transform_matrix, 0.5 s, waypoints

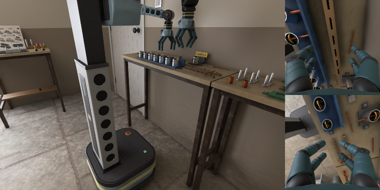R 384 -174 961, 0 1 -100, 94 -33 -1, 32, tips 19 -24 131, 19 24 131, -19 24 131, -19 -24 131. L 498 90 906, -1 1 -100, 98 -17 -1, 90, tips 19 53 131, 19 -53 131, -19 -53 131, -19 54 131. Base. Camera -314 -755 1063, 51 74 -43, 82 -57 -1
right matrix: 0.328 0.945 -0.003 0.384 0.945 -0.328 0.007 -0.174 0.006 -0.006 -1.000 0.961; gripper: 0.032; thumb: 0.019 -0.024 0.131; index: 0.019 0.024 0.131; middle: -0.019 0.024 0.131; ring: -0.019 -0.024 0.131
left matrix: 0.174 0.985 -0.006 0.498 0.985 -0.174 0.006 0.090 0.005 -0.007 -1.000 0.906; gripper: 0.090; thumb: 0.019 0.053 0.131; index: 0.019 -0.053 0.131; middle: -0.019 -0.053 0.131; ring: -0.019 0.054 0.131
base: 0.000 0.000 0.000

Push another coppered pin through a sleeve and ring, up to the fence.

right matrix: 0.328 0.945 -0.004 0.384 0.945 -0.328 0.007 -0.174 0.005 -0.006 -1.000 0.961; index: 0.019 0.023 0.131; middle: -0.019 0.024 0.130
left matrix: 0.180 0.984 0.003 0.531 0.984 -0.180 0.004 0.078 0.005 0.002 -1.000 0.858; thumb: 0.019 0.054 0.131
